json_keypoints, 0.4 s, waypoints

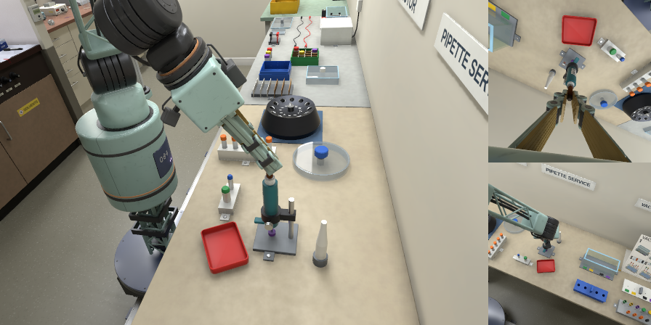R 597 -392 239, 45 22 -86, -43 90 0, 13. Base. Camera 678 -889 622, -20 77 -61, 98 19 -8
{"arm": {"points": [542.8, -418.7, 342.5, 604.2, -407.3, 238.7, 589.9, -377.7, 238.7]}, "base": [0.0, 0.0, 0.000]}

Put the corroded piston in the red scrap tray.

{"arm": {"points": [542.3, -418.9, 367.5, 600.9, -401.8, 263.7, 592.2, -383.8, 263.7]}, "base": [0.0, -0.1, 0.000]}
